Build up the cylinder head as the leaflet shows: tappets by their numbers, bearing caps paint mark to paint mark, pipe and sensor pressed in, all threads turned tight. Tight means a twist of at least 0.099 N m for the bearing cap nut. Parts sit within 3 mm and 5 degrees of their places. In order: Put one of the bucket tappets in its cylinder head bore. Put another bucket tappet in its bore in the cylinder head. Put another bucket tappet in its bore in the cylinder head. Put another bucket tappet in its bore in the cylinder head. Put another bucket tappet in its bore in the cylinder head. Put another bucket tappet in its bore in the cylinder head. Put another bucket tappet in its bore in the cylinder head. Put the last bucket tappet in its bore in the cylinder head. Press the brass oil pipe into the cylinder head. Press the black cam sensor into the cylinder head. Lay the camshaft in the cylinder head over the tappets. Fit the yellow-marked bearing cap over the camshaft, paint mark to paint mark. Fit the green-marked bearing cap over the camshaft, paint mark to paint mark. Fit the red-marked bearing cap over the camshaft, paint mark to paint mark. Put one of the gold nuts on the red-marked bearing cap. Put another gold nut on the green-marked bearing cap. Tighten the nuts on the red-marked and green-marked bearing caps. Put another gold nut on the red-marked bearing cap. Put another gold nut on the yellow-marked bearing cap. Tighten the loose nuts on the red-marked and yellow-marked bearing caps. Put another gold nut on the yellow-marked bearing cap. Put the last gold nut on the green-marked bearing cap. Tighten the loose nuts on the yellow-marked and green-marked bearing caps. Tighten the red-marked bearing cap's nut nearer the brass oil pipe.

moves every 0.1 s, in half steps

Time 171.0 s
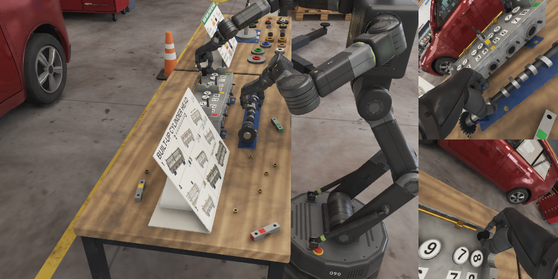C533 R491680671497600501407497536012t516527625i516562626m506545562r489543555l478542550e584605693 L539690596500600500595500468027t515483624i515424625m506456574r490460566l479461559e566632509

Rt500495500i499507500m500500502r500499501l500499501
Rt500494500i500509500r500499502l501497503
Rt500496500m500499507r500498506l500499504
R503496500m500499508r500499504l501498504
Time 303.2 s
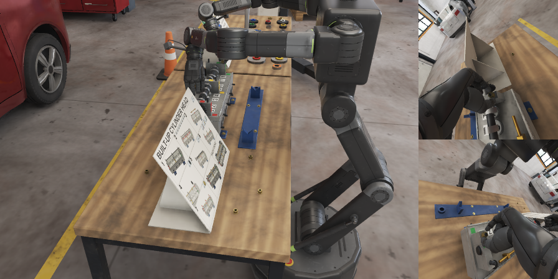C533 R513670674500600499562499421008t515530624i516563626m506544574r490540566l478539560e568606702 L480670581500600500503500600008t515470624i515437626m506457574r490460566l479461559e518605540

hold
R501496498500484500500t500501500i500498500 L501498498500488500500t500499500i501503500
R501498498500470500500t500505500i500494500 L501498498500476500500t500495500i501506500e505494519
R501498498503478500500 L501498498500482500500i501506500
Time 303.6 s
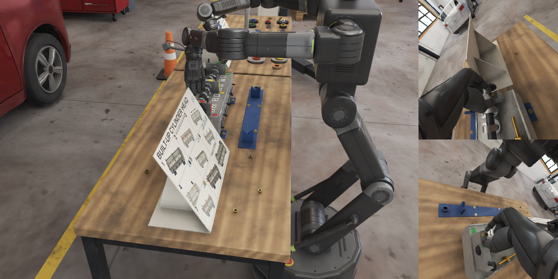C533 R513670674500600499570499429006t515532624i516561626m506544574r490540566l478539560e566606700 L481671581501600500494500600005t515468624i516440626m506457574r490460566l479461559e518605542

Rt500504500i501494500 L500496497500496500500t500495500i501506500
R503498497500502500500i501496499 L503498497500504500500t500499500i500504499e502490501
R503498497500512500500t501508497i502489496m500500498r500500498l501501498 L503498497502512501500t501493498i501509497m500500499l500500499
R501498498500550500500t501515495i502484494m500500497r500500497 L501500498502548501500t501486495i502515494m500500497r500500497l500500497
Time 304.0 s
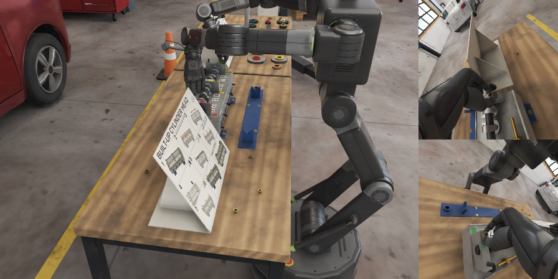C533 R513670674500600500570500428002t515534625i516558626m506544574r490540565l479539559e566606700 L481670581500600500496500600002t515466625i516442626m506457574r490460566l479461559e518602542

R501498498500588500500t502517494i503483493m500500497r500500497l501501497e560502543 L500498497500586500500t501482493i503518492l501500497
R501496498499604502500t502517494i503483493m500500497r500500497 L501498498500604500500t501483494m500500497r500500497
R501496498499608502500m500500497r500500497l500500498e588492550 L501498498500608500500i503517493m500500497r500500497l501499497
R500496500500610500500t504517494m500500497r500500497l500500498 L500496497500608500500t502484494m500500497
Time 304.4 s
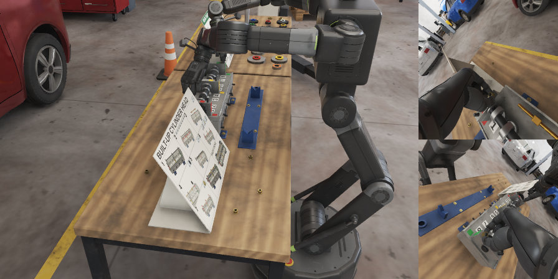C533 R513671674500600500507500400001t514535624i516557625m506544570r490540562l479540556e581605710 L480671581500600500562500579001t515465624i516443625m506456570r490460562l479461556e517596530

R500496500500610500500m500500497r500500497l500500498 L501496498502606501500m500500497r500500497l500500498
R500496500499600502500 L501496498502596501500m500500497r500499497l500500498
R503496500500588503500m500500497r500501497l500501498e559476519 L501498498500584500500e511482429
R503496500500580503500 L501498498500578500500m500500497r500499498l500499498
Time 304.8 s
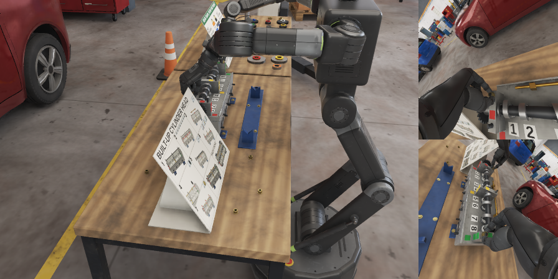C533 R513671674501600500439501421001t515535624i516557625m506544567r490540558l479540554e597602716 L480671581500600499598500519001t515465624i516443625m506456567r490460558l479460553e518592513

R503496500499572502500m500500497l500501498 L501496498500572500500
R503496500500566500500 L501496498503566500500m500500497r499499499l500499499
R503496497500564500500m500501498r499501499l500501498 L501496498503564500500e515492453
R503496497500566500500 L501498498502564501500
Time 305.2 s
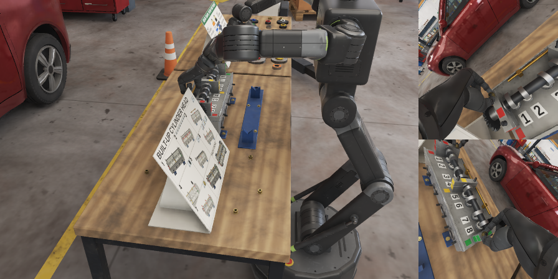C533 R513671674501600500410501456001t515535624i516557625m507545564r490541557l478541552e602600717 L480671581500600500597500474001t515465624i516443625m506456564r490459557l479459552e521591502

R504496498500568500500 L501498498500566500500m500499499r500499499l500499499
R503498497502570501500r500502499 L503498500501568498500
R501496498502566501500 L503498500501564498500e506480492
R501496498502558501500 L501496498502556501500
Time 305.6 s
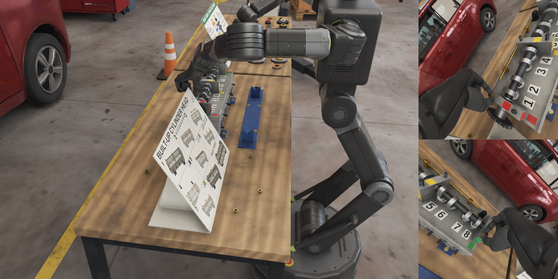C533 R513671675500600500400500510002t514535624i516557625m507546563r490543556l478542550e600601717 L480671581501600500569499428001t515465624i516443625m506455563r490458556l478458551e523588498

R501496498500554500500 L501496498500552503500e502516488
R503496497500552500500 L501496498500552500500e499554482
R503496497501556498500 L503498500500556500500
R503496497501562498500 L503498500500562500500e502588488
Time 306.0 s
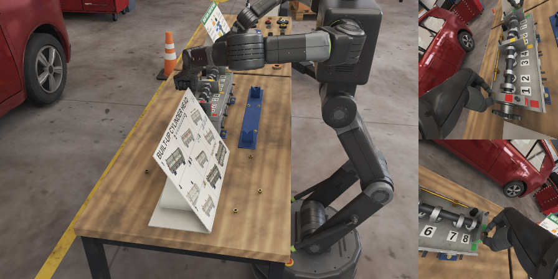C533 R513671675500600500412500548002t515535624i516557625m507546563r490543555l478542550e592602715 L480671582500600499536499407001t516466624i516443625m506455563r490458556l478458551e524596495

R501496498500566500500 L503496500502566501500e498598506
R501496498500574500500 L501496498500576500500e493590531
R503498500501590498500 L501498498500592500500
R504498498500604497500 L504498498500604500500
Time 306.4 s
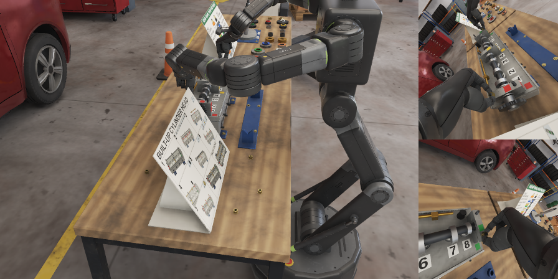C533 R513671675499600500443500583002t515535624i516557625m507546563r490543555l478542550e578603709 L480671582500600499490499401001t516466624i516443625m506455563r490458556l478458551e522614501

R503496497498610499500 L504498498500610500500
R503498497501602498500e434500452 L504498498500602500500e478494616
R503498497501586498500e446472459 L504496498499586502500
R503496497501560498500t505517495e464468468 L504496498497558500500
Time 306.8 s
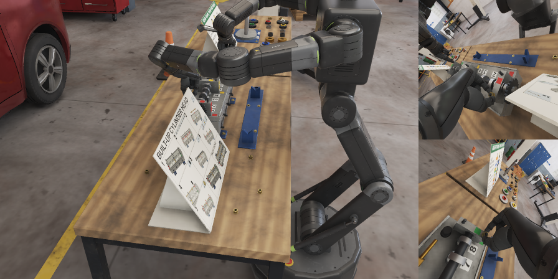C533 R513671674499600500522500598002t514535624i516557625m507546563r490543555l478542550e565603699 L480671582500600502420501439001t516466624i516443625m506455563r490458556l478458551e518615522

R503496497498530499500 L504496498497530500500
hold
Lt499483494r500499500
hold
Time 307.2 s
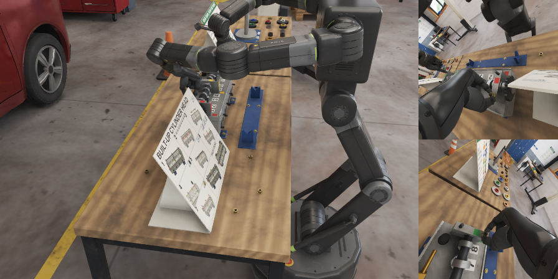C533 R514671674500600500534500594002t516535624i516557625m507546563r490543555l478542550e563601697 L481671582500600501413501450002t516466624i516443625m506455563r490458556l478458551e518613527

R501496498500498500500t502509497i502491497 Lt500491497i502509497
R501496498500496500500t499501500i500499500e497492497 L501498498499496502500t501499500i500501500r500501500
R501498498500476500500t499499500i500501500 L501498498499476502500t501501500i500499500
R501498498500438500500t500499500i500501500 L500498497500438500500t501501500i500498500
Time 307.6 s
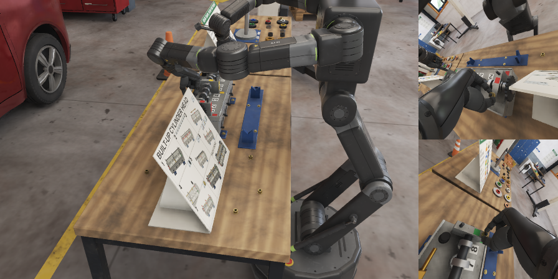C533 R513671674500600500527500596004t515533625i516559626m507546563r490543555l478542550e563600698 L480671582500600500417500444004t516467624i516442626m506455563r490458556l478458551e518613525

R501498498500408500500t500498500i500502500e540466530 L501498496500406500500t500502500e514510390
R501496498500396500500t500498500 L501498496502396501500t500502500i499498500
R503496500502398501500t499497499i499503499 L501498496502396501500e526490395
R503498500500406503500t500498499 L503498497503402500500i499499499
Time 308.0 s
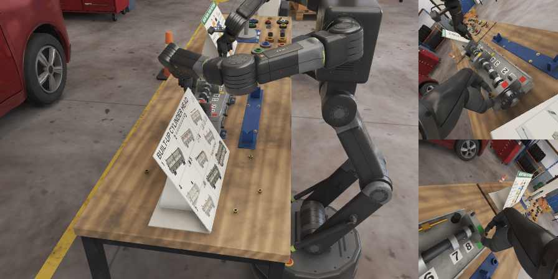C533 R513670674500600500457500591008t515531625i516561626m507546563r490543555l478542550e574595706 L480671581500600499474499404007t516470624i515439626m506455563r490458556l478458551e522614502

R501498498499412502500t500499500m500500502r500499502l500499501 L501496498502410501500t501499499e517460437
R500498500500422500500m500498504r500498504l500499503 L500498500502422501500t501499500
R502498501500432500500t500501500m500498507r500497505l501498506 L501498498502432501500t500499500i500498500m500500502r500501502l500500502
R500498500499436502500m500500505r500499506l501499504 L501498498500436500500t499500500m500501507r500501506l500501503e502454491
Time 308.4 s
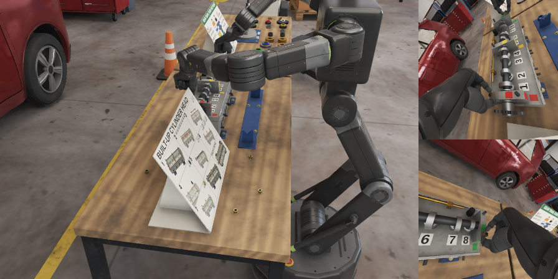C533 R513670674501600500414500552009t515530624i515563625m507543567r490541559l478540554e588595713 L480671581500600499532499405007t516469624i515438625m507455563r490459557l478458551e525606493

R501498498499436502500m500500504 L503498497501436498500m500500505l501502506
R500496500499438502500m500501503r500501503l500500502 L504498498503436500500t499501500m500503505l500501504
R502498501500438500500r500500502 L504500498500436500500m500501504r500500502l500500503
R501498498500438500500m499500502r500500502 L500496500500438500500m500500505r500500502l500500502
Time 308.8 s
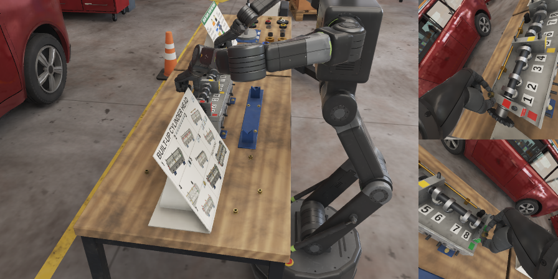C533 R513671674501600500400501507008t515531624i515563625m507544572r490541564l478540557e598595716 L481671581500600499571499430007t515469624i516437625m507458570r490459562l478460556e524601493

R501498498499440502500l500500502 L498496499502438501500r500500502e491508521
R501498498499442502500m500500502r500499501 L500498497502440501500r500500502
R500496500500444500500m500500502r500499501 L501498498500442500500r500500502l500500501
R500496500500444500500l501499501e496504499 L501498498500442500500
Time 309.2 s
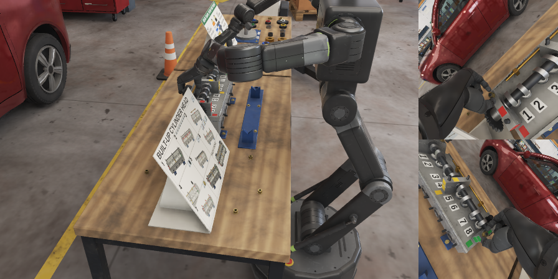C533 R513671674501600500407501464008t515531624i515563625m506544574r490540566l478540559e600594717 L480671581500600500594500467008t515469624i516437625m507456573r490459565l478460558e522603498

R500498497502442501500e494524501 L503498497500442500500m500500501e485500544
R503498497502442501500e492534501 L503498497498442499500
R504498498500438500500e483538496 L501498498498438499500l501501501e489500532
R503498497500424500500e466538491 L501498498500426500500e492508529
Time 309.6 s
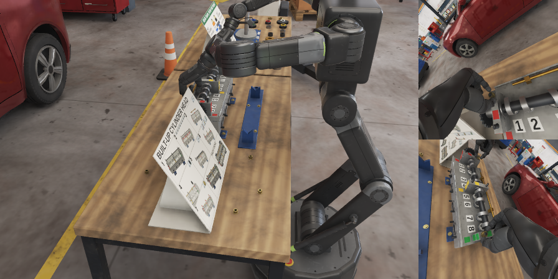C533 R513671675500600500430501429008t515531624i515563625m506544574r490540566l479539560e598600717 L480671581500600501599500511008t515469624i516437625m507456574r490459566l478460559e519604507

R502498494500410500500 L503498497497412500500
R501496493500400500500 L503500500497400500500
R501498496500396500500 L504502501498396499500e493514595
R503498497500394500500 L504500498498396499500e498496588
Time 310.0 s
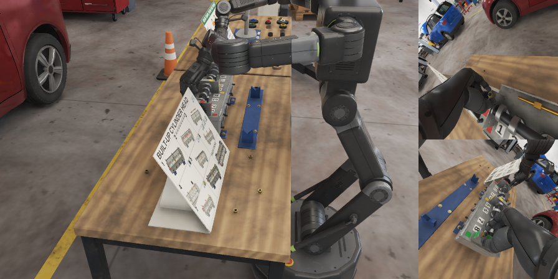C533 R513671674500600500493500400008t515531624i515563625m506544574r490540566l479539560e585606712 L480671581500600500569500572008t515469624i516437625m507456574r490459566l479461560e517608524

R503498497500394500500 L503496497498396499500e502488587
R503496497503410500500 L503496497500410500500e504484575
R503496497503428500500e442492461 L504496498500430500500e506486556
R504496498503458500500 L504498498500460500500
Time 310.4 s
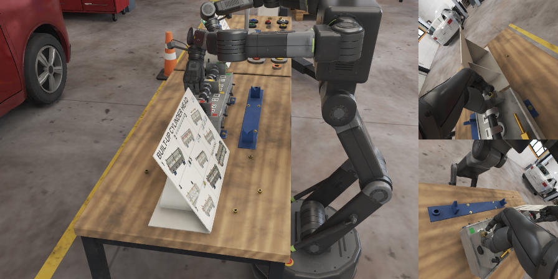C533 R513671674500600499551499414008t515531624i515563625m506544574r490540566l479539560e570606703 L480671581500600500515500599008t515469624i516437625m507456574r490459566l479461560e518605539

R503496500503484500500 L503496497500484500500
L503498497
R503498500
Rt500501500 Lt500499500
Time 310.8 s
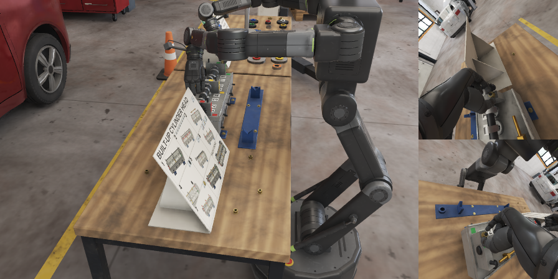C533 R513670674500600500562500421008t515531624i515563625m506544574r490540566l479539560e568606702 L481671581501600500503500600008t515469624i516437625m507456574r490459566l479461560e518605540

R501498498500492500500t500504500i501496500 L500498497500494500500t500496500i500503500
R503498497500482500500 L501498498500486500500
R501498496t499504500 Lt500496500i500504500
Rt500499500i500496500 L503498497502498501500t499496500i500504500
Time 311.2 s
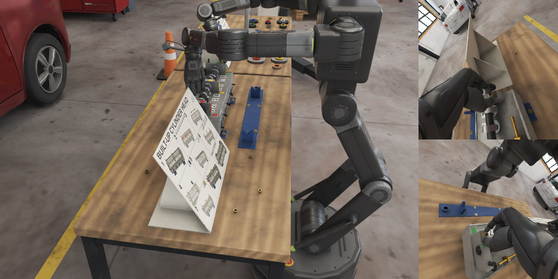C533 R513671674500600499568499427004t515533624i516560625m506544574r490540566l479539560e567606701 L481671581501600500497500600003t515466624i516440625m507456574r490459566l479461560e518606542

R503498497502504501500 L503498497502504501500t500501500i500499500
R503496497502510501500t500504499i500498499 L503498497500510500500t501495498i501505498m500500499r500500499l500500499
R501496498500544500500t501511497i501493497m500500498r500501498l500500498e523496519 L503498497500544500500t501488496i502511496m500500497r500500497l500500497e495482481
R501498498500582500500t501517495i502487495m500500497r500500497 L500498497500582500500t501484494i502515494l501500497
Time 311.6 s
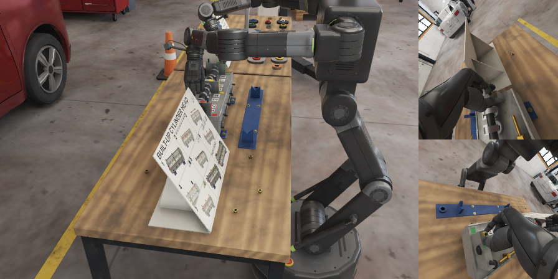C533 R513671674500600500557500418002t515534624i516558625m506544574r490540566l479539559e569605703 L481671581500600500511500599001t516465624i516441625m507456573r490459565l479461558e518604539

R503498500500602500500t501517494i502486494m500500497r500500497l501500497 L501498496500602500500t501485495m500500497r500500497
R501496498500608500500t502516495i503485494m500500497r500500497e585494548 L501498496500606500500m500500497r500500497l501499498e495464429
R501496498499608502500m500500497r500500497l501501497 L500498497502606501500m500500497l500500498
R501496498499606502500t504515495m500500497r500500497 L500496497502604501500m500500497r500500497l500500498
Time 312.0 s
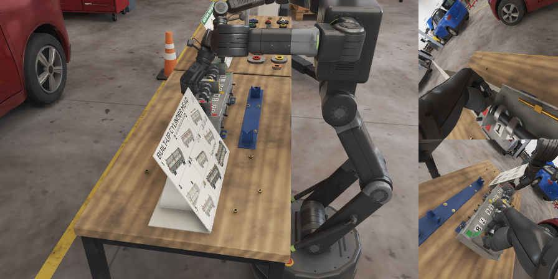C533 R513671674501600501483501401001t513536624i517558625m506544570r490540562l479539556e586604713 L480671581500600500577500563001t515465624i516442624m507456569r490460561l479460555e517597524

R501496498499596502500m500500497r500500497l500500498e571482527 L500496497500594500500m500500497l500500498e508478427
R501496498499586502500m500500497r500500497l500500498 L500498497500584500500i502513495m500500497r500499497l500499498
R501496498499578502500e543476514 L498498499500576500500e513486436
R501498498500570500500t504515495m500500497r500501498l500501498 L500496497502568501500m500500497r499499498l500499498
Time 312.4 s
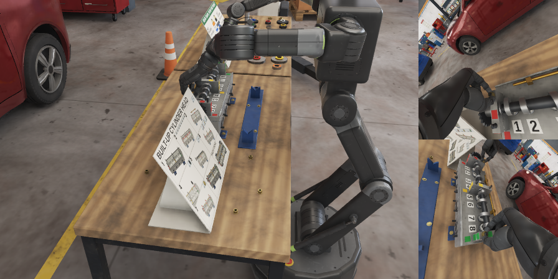C533 R513671674501600500427500432001t514536624i517558625m506544567r491540558l479540553e599600717 L480671581500600499600500504001t515465624i516442624m507456566r490459558l479460553e519594509

R503496497500566500500 L501496498503564500500
R503496497500564500500t505516495m500500497e516502503 L500498500501562498500e513494459
R503498497500564500500m500501498r499501499l500501499 L500498500500564500500m500499498r500499499l500499499
R503498497500568500500 L501498498502568501500e513478472
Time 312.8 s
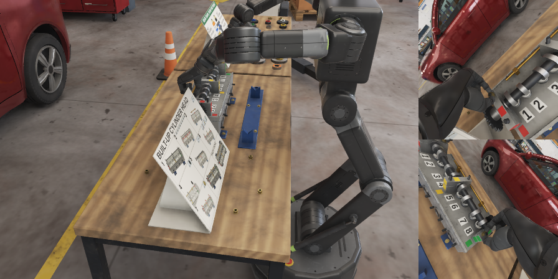C533 R513671675501600500404501473001t514536624i517558625m506545563r490541557l479541552e602600717 L480671581500600499591499458001t515465624i516442624m507456563r490458557l478459551e522592500

R503498497500570500500 L501498498503570500500
R500496497502566501500r500502499 L501498498501564498500e505472497
R500496497502558501500 L501498498500556500500
R503496497500554500500 L500496500502552501500e502510491
